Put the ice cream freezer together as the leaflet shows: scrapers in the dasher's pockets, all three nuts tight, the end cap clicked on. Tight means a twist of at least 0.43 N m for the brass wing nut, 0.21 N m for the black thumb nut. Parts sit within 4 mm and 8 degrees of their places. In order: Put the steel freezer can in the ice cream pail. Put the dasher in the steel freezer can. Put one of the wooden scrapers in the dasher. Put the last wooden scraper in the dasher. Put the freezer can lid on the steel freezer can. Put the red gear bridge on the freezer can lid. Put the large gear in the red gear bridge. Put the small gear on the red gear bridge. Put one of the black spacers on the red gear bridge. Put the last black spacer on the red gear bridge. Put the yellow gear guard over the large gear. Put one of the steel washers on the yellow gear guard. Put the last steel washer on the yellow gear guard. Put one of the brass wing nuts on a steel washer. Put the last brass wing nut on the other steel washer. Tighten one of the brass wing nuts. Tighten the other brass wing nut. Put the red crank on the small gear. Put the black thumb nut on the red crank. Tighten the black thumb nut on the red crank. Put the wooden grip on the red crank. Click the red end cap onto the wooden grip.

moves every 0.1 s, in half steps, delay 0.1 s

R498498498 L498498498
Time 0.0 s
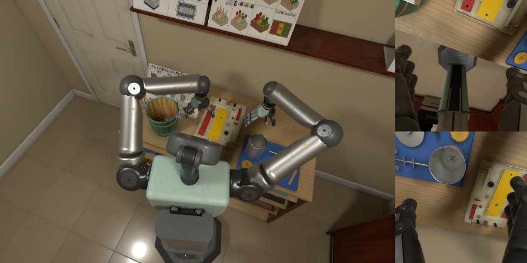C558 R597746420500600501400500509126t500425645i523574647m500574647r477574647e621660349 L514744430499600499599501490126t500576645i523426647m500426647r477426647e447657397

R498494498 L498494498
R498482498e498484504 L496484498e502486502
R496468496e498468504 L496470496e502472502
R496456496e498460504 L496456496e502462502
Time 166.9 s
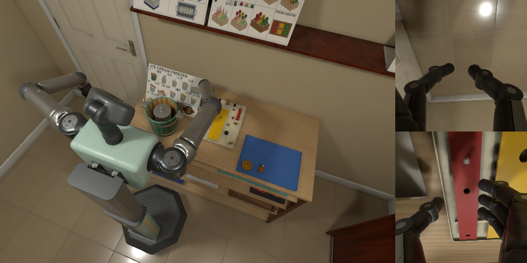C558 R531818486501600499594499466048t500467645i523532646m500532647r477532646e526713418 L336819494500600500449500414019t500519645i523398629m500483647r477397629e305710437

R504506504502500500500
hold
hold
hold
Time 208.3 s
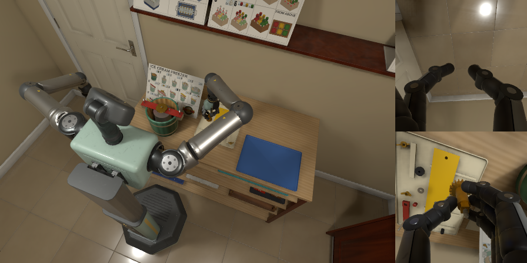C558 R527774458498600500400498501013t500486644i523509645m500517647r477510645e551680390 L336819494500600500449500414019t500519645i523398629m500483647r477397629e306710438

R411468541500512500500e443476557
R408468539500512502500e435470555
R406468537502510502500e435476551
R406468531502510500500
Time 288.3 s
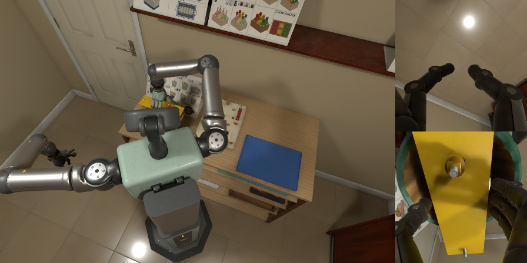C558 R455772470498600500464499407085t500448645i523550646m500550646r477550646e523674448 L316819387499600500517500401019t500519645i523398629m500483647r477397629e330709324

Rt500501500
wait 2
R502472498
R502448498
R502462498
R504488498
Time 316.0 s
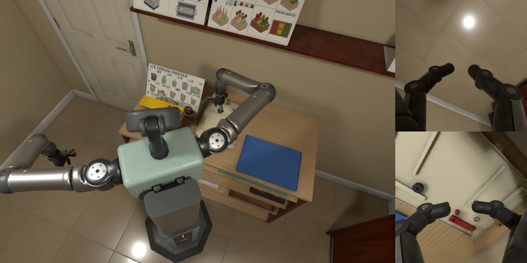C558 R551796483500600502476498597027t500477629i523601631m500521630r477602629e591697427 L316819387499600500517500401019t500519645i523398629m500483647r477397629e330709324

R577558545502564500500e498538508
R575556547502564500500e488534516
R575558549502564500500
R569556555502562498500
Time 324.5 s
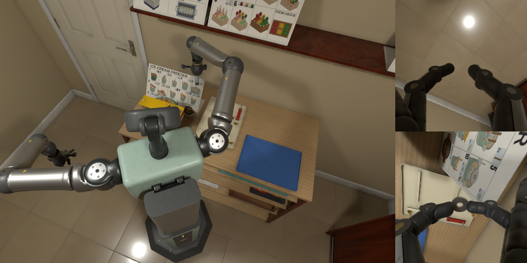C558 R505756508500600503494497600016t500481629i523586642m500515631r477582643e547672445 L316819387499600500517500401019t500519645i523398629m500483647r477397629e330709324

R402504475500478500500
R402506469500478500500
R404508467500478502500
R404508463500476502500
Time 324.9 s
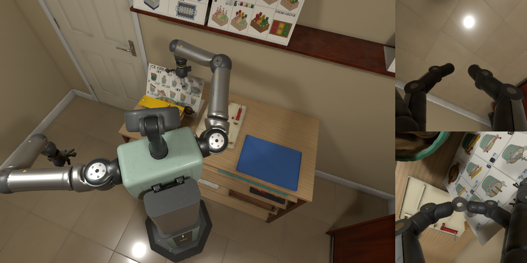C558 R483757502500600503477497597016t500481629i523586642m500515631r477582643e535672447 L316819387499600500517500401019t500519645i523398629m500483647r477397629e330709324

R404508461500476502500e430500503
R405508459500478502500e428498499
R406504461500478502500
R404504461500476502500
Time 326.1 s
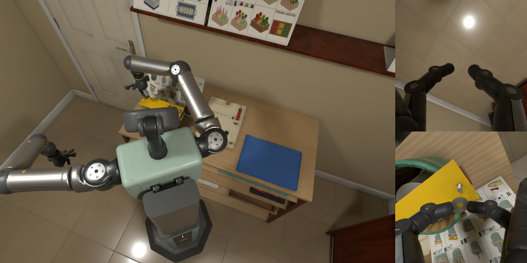C558 R427764484499600502437498578016t500481629i523586642m500515631r477582643e492676441 L315819387500600500517500401019t500519645i523398629m500483647r477397629e330709324

hold
hold
hold
hold
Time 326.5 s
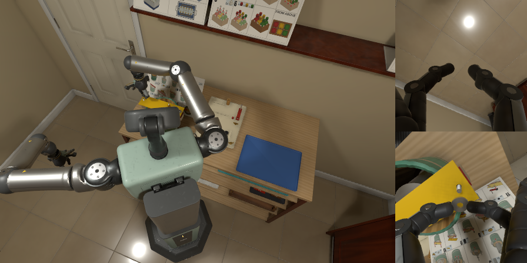C558 R427764484498600502437497578016t500481629i523586642m500515631r477582643e491677441 L316819387499600500517500401019t500519645i523398629m500483647r477397629e330709324

hold
R506498498
hold
R506498498
hold
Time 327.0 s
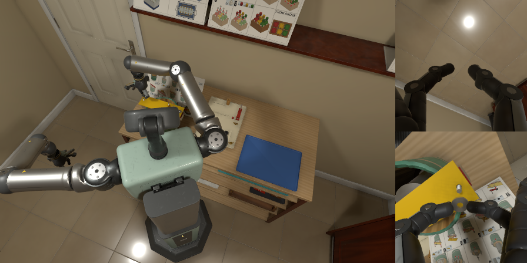C558 R428764484498600502438497578016t500481629i523586642m500515631r477582643e492677441 L316819387499600500517500401019t500519645i523398629m500483647r477397629e330709324

hold
R496518492
R490532488
R494524490
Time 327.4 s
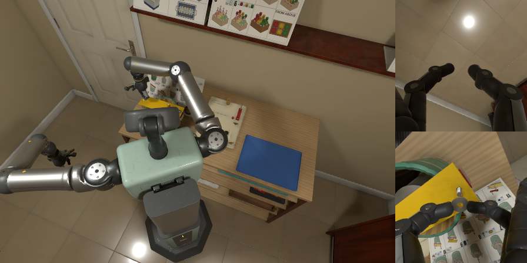C558 R427767483498600502438497578016t500481629i523586642m500515631r477582643e491678441 L316819387499600500517500401019t500519645i523398629m500483647r477397629e330709324

hold
hold
hold
hold
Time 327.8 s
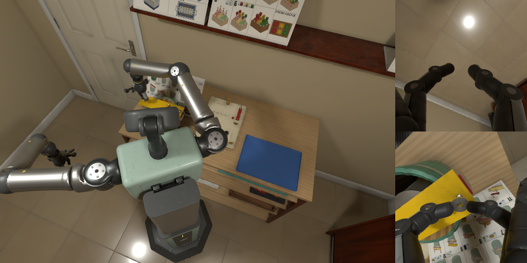C558 R426768482498600502438497578016t500481629i523586642m500515631r477582643e490679442 L316819387499600500517500401019t500519645i523398629m500483647r477397629e330709324

R504500498
R504504498
R504506498
R504508498
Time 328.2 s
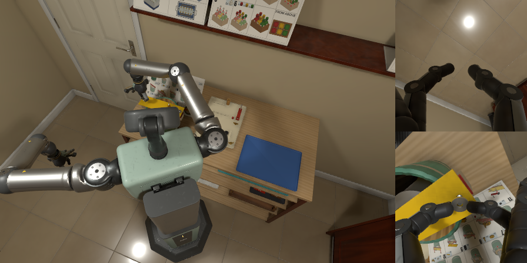C558 R426769482498600502438497578016t500481629i523586642m500515631r477582643e490680442 L316819387500600500517500401019t500519645i523398629m500483647r477397629e330709324

R504508498
R504508498
R504506498
hold
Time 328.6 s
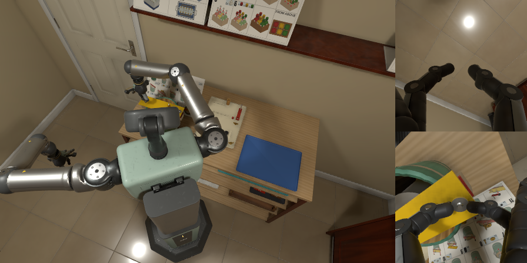C558 R426771482498600502438497578016t500481629i523586642m500515631r477582643e490681442 L316819387499600500517500401019t500519645i523398629m500483647r477397629e330709324

R504500498
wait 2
R504506498
R504514498500498500500t500503498i500504497m500497499
Rt500501500i500501499m500499500
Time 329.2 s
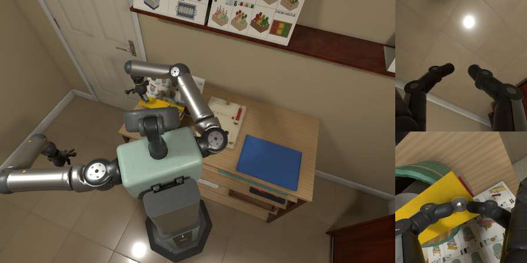C558 R426773482498600502437497578016t500481629i523586642m500515631r477582643e490682443 L316819387499600500517500401019t500519645i523398629m500483647r477397629e330709324

Rt500499500i500501500m500501500
hold
Rt500498500m500502500
Rt500497500i500504497m500503500r500504498
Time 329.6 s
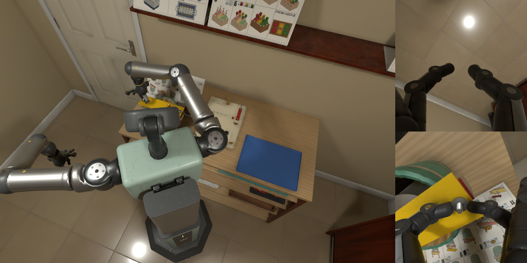C558 R426774482498600502437498577017t500481629i523586642m500515631r477582643e490682443 L316819387499600500517500401019t500519645i523398629m500483647r477397629e330709324

Rt500495500i500510493m500507500r500511494
Ri500510493r500515490
Ri500510492r500514490
Rt500499500i500507494r500510492
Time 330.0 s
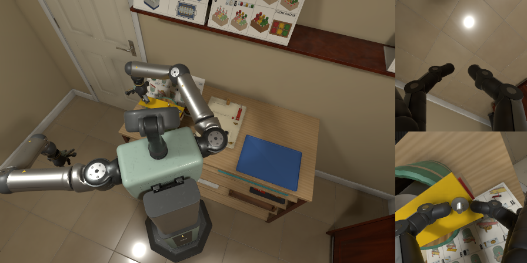C558 R426774483498600502437498578027t500476629i523595636m500521631r477593636e490682443 L316819387499600500517500401019t500519645i523398629m500483647r477397629e330709324

hold
Ri500507493r500504497
hold
Ri500507494
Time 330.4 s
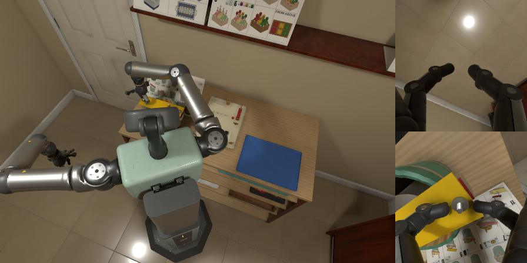C558 R426774483498600502437498578029t500476629i523598633m500522631r477602629e490682443 L316819387499600500517500401019t500519645i523398629m500483647r477397629e330709324

Ri500504496
Ri500504496
Ri500502498
R504494498i500501499
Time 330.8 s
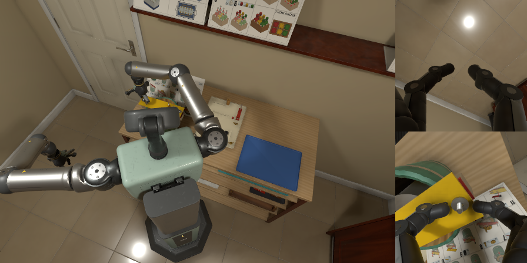C558 R426774483498600502437498578029t500476629i523602629m500522631r477602629e490682443 L316819387499600500517500401019t500519645i523398629m500483647r477397629e330709324

R502464498
R502436498
R504450496
hold
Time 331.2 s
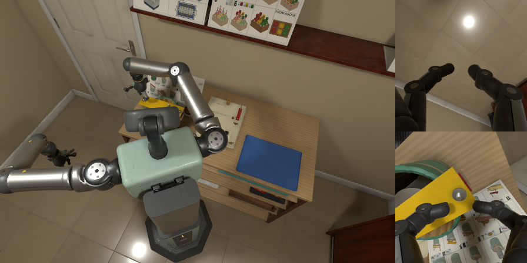C558 R426764482498600502437497578029t500476629i523602629m500522631r477602629e490678441 L316819387499600500517500401019t500519645i523398629m500483647r477397629e330709324

hold
hold
hold
hold
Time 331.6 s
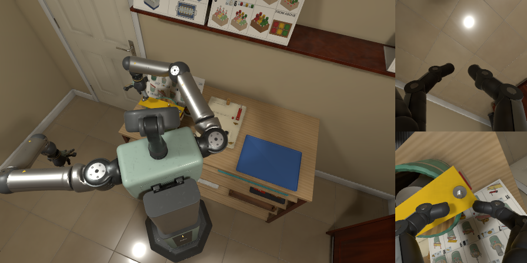C558 R426764483498600502437498578029t500476629i523602629m500522631r477602629e490678441 L316819387500600500517500401019t500519645i523398629m500483647r477397629e330709324

Rt500498503m500502502
Rt500488512m500513511
Rt500472517m500531517
Rt500460515m500540514
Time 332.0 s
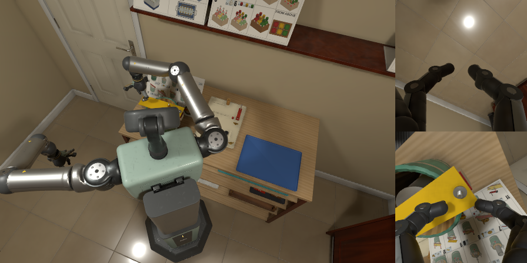C558 R426764482498600502437498577052t500466639i523602629m500535642r477602629e490678441 L316819387499600500517500401019t500519645i523398629m500483647r477397629e330709324

Rt500460506m500534506
Rm500524499
Rt500485497
hold
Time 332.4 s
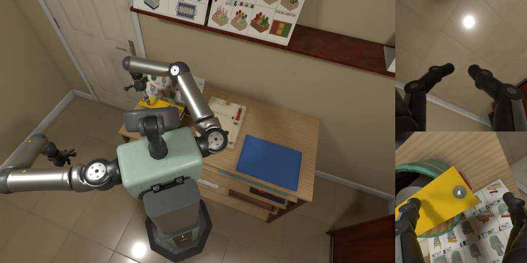C558 R426764482498600502437498578126t500427646i523602629m500572647r477602629e490678441 L316819387499600500517500401019t500519645i523398629m500483647r477397629e330709324

hold
Rt500498500
R520494502500496500500t500507500m500496500
R548490507500486500500t500511500m500493500e534478508
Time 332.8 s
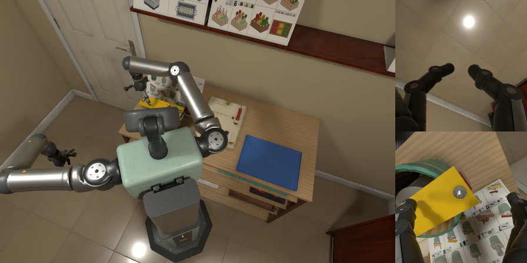C558 R427764483498600502436498577126t500426645i523602629m500573647r477602629e492677441 L316819387500600500517500401019t500519645i523398629m500483647r477397629e330709324

R574486511500476500500t500512500m500490500
R594486513500468502500t500509500m500490500
R602490515500466502500t500508500m500489500
R604496515500466500500t500506500m500489500
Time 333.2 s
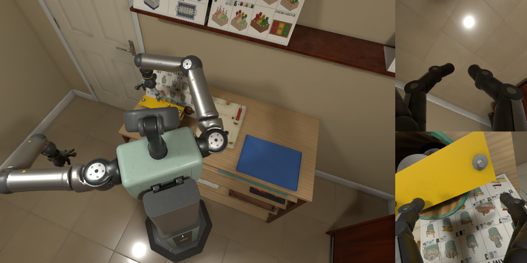C558 R446762486497600502421497561104t500439646i523602629m500560647r477602629e510670445 L316819387499600500517500401019t500519645i523398629m500483647r477397629e330709324

R602500511500466500500t500505500m500489500
R602504509500466500500t500505499m500489500
R602508507500466500500t500506499m500489500
R604514505500466500500t500507499m500488500e582510503
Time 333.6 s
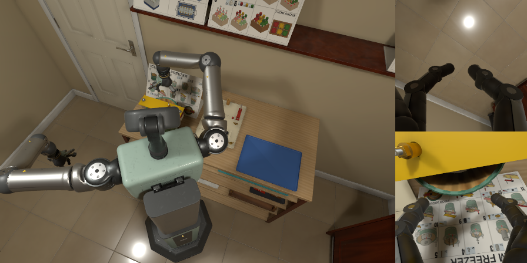C558 R468763488497600501407497538084t500445645i523602629m500547647r477602629e529668446 L316819387500600500517500401019t500519645i523398629m500483647r477397629e330709324

R604516503500466502500t500508500m500488500e584524505
R602520503500466502500t500509500m500488500e580522499
R600524501500466500500t500509500m500488500e574524495
R598528499500464500500t500509500m500488500e572530493
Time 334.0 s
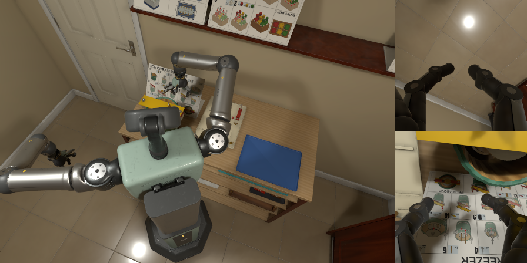C558 R490768489496600501401496512062t500454645i523602629m500533647r477602629e550673445 L316819387499600500517500401019t500519645i523398629m500483647r477397629e330709324

R596532497500466500500t500508500m500488500e570530489
R600534497500466500500t500509500m500488500e570536487
R598536495500466500500t500510500m500488500
R594538493500466500500t500512500m500494500
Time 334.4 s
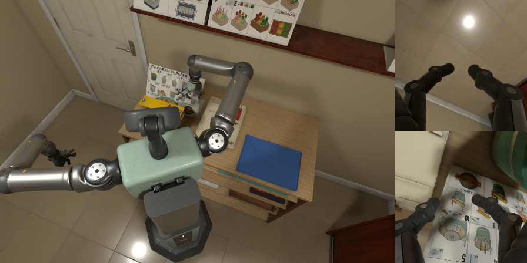C558 R511775489495600500401495486039t500463645i523602629m500520647r477602629e566680441 L316819387500600500517500401019t500519645i523398629m500483647r477397629e330709324

R594540491498464500500t500512500m500495500e560540479
R592542491498466500500t500512500
R592546491500466500500t500512500
R590548489500464502500t500504500m500497499e550540473
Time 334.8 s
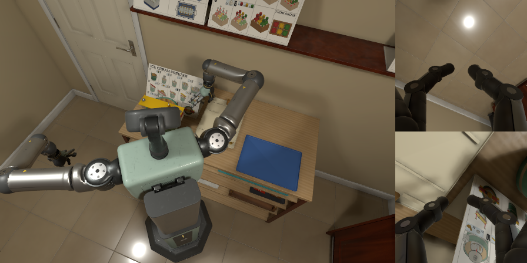C558 R531785487496600498409495460022t500476645i523602629m500515647r477602629e579687436 L316819387499600500517500401019t500519645i523398629m500483647r477397629e330709324

R588550485500464502500t500503499i500497502m500493498r500497502e548550473
R588550485500466500500t500502500i500501500m500500499r500501500e542546473
R586552483500466500500t500505500m500501500
R586552479500466500500m500503501e534536472
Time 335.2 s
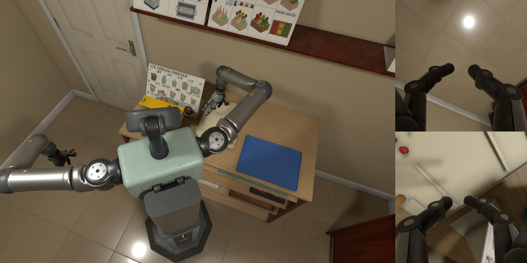C558 R550797484495600496423494437016t500479645i523602629m500513646r477602630e590697429 L316819387499600500517500401019t500519645i523398629m500483647r477397629e330709324

R586550477500466500500t500501499m500499500r500501500e534536470
R588548475500464500500t500503498i500497503m500494498r500497503e530536470
R586544473500466502500t500501500i500499500m500499500r500499500
R588542473500466502500t500504500i500498502m500497499r500498501
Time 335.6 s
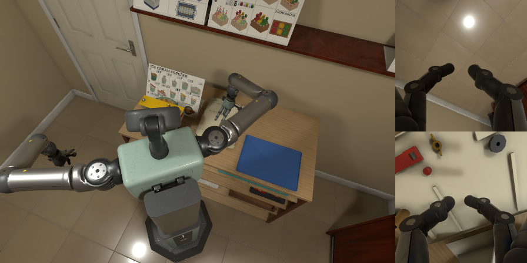C558 R569808479496600494442493419010t500483644i523602630m500510645r477600631e597705421 L316819387499600500517500401019t500519645i523398629m500483647r477397629e330709324

R584540475500466500500t500505499i500496504m500496498r500498502
R576538477500470500500t500501501i500503497m500504501r500504496e514522482
R558530481500476500500i500503497r500504496e510520486
R534518490500486500500t500498501r500504496e504512494
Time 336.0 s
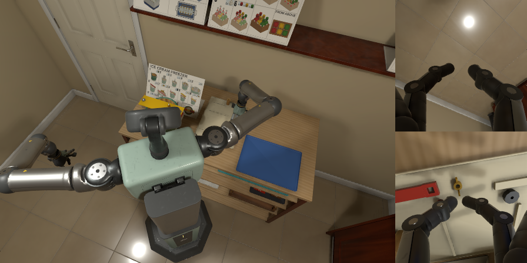C558 R586816474497600493461493408009t500485645i523601630m500512646r477600631e601709416 L316819387499600500517500401019t500519645i523398629m500483647r477397629e330709324

R518508494502494500500
hold
hold
hold
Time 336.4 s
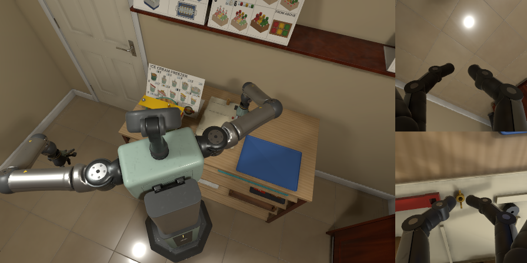C558 R588818474497600494464493407013t500484645i523602629m500514646r477602629e601710415 L316819387499600500517500401019t500519645i523398629m500483647r477397629e330709324

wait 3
R498498498
R496498498
hold
hold
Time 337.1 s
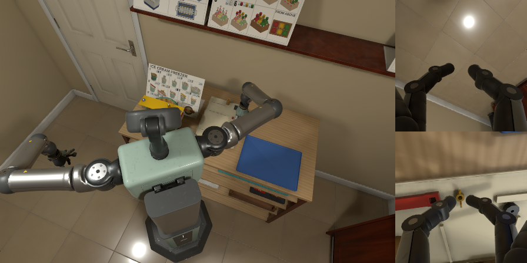C558 R587818474497600494464493407013t500484645i523602629m500514646r477602629e601710415 L316819387499600500517500401019t500519645i523398629m500483647r477397629e330710324

hold
R502500498
R502506498
R502510498
R502510498
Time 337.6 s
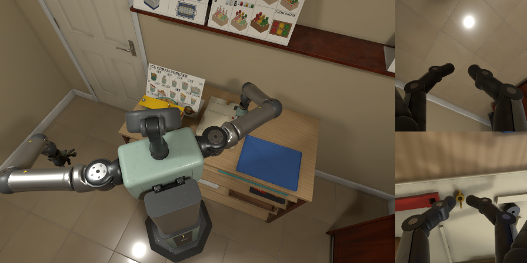C558 R587819474497600494464493407013t500484645i523602629m500514646r477602629e601710415 L316819387499600500517500401019t500519645i523398629m500483647r477397629e330710324

R500508498
R500508498
R502510498
R502510498
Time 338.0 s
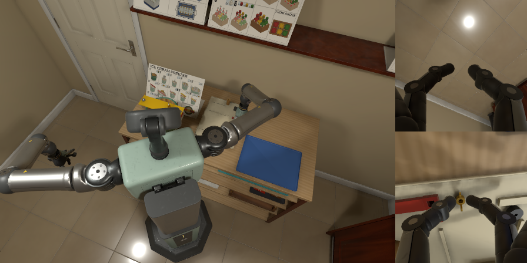C558 R587821474497600494464493407013t500484645i523602629m500514646r477602629e600710416 L316819387499600500517500401019t500519645i523398629m500483647r477397629e330710324

R500510498
R500510498
R500508498
R500508496
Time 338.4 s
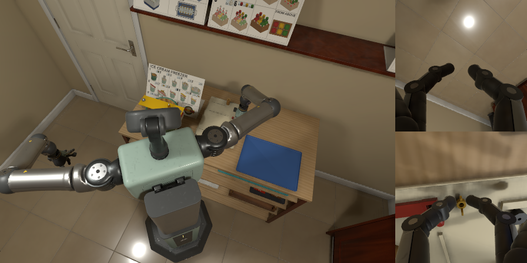C558 R588824474497600494464493407013t500484645i523602629m500514646r477602629e600711417 L316819387499600500517500401019t500519645i523398629m500483647r477397629e330710324

R500510498
R500510498
R500508498
R502510498
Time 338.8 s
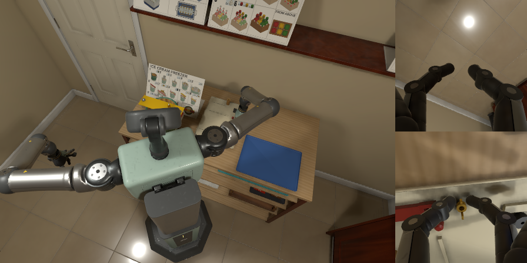C558 R587826474497600494464493407013t500484645i523602629m500514646r477602629e599711418 L316819387499600500517500401019t500519645i523398629m500483647r477397629e330709324

R500498498
hold
hold
hold
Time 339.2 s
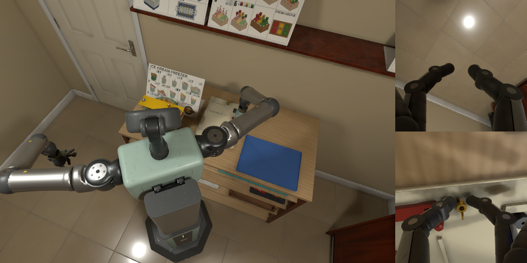C558 R587826474497600494464493407012t500484645i523602629m500514646r477602629e599711418 L316819387499600500517500401019t500519645i523398629m500483647r477397629e330710324

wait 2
Rt500501500m500498500
Rt500505500m500495500
hold
Rm500495500
Rt500505500m500495500
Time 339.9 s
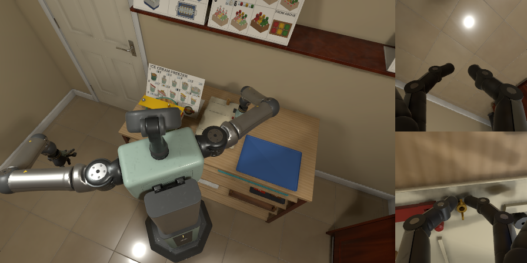C558 R587826474497600494464493407006t500487645i523602629m500511647r477602629e599711418 L316819387499600500517500401019t500519645i523398629m500483647r477397629e330710324

Rt500505500m500495500
Rm500495500
Rt500502499i500499501m500496498
Rt500504497i500496504m500491495r500497503
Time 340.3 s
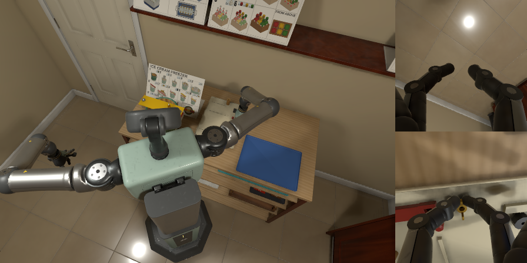C558 R587826474497600494464493407000t500490645i523602629m500508648r477602629e599711418 L316819387499600500517500401019t500519645i523398629m500483647r477397629e330710324

Rt500506496i500494505m500488493r500494505
Ri500494505m500489495r500494505
Rt500508497i500494505r500494505
R500494498i500494505r500494505
